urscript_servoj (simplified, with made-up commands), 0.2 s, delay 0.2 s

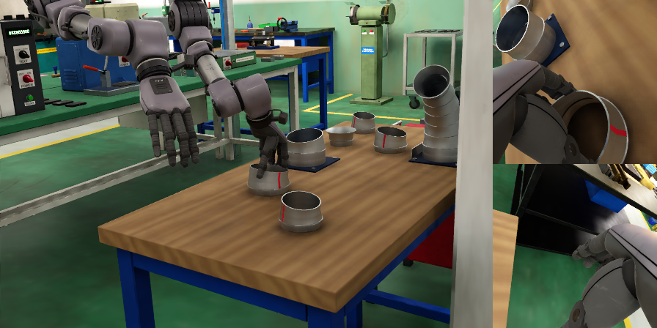R joints 30 -15 52 159 46 -167, 623 0 215, 0 0 -100, 100 0 0, 96, tips 15 -12 123, 26 105 124, 5 106 125, -16 106 122, -40 102 103. L joints 10 -2 50 -22 -81 130, 350 320 53, 1 -19 -98, 55 -82 16, 93, tips 15 5 125, 26 -102 125, 5 -103 125, -15 -99 122, -38 -95 107. Torso joints 786. Base. Camera 1634 -311 485, -88 39 -28, 42 91 -5
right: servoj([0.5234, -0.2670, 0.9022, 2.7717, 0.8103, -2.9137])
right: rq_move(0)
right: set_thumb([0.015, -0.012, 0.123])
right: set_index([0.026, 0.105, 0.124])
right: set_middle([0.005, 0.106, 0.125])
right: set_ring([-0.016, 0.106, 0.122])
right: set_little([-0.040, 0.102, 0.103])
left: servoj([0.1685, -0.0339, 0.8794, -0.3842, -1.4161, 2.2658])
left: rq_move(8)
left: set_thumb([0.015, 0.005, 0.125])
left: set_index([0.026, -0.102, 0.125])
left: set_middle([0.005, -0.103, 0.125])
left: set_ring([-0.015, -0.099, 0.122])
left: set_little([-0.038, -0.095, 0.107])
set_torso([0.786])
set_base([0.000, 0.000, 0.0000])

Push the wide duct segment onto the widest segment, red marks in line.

right: servoj([0.5221, -0.2673, 0.9034, 2.7715, 0.8106, -2.9139])
left: servoj([0.0584, -0.0466, 1.0875, -0.4722, -1.4432, 2.1098])
left: rq_move(47)
left: set_thumb([0.016, -0.029, 0.127])
left: set_index([0.025, -0.083, 0.129])
left: set_middle([0.005, -0.086, 0.125])
left: set_ring([-0.016, -0.095, 0.123])
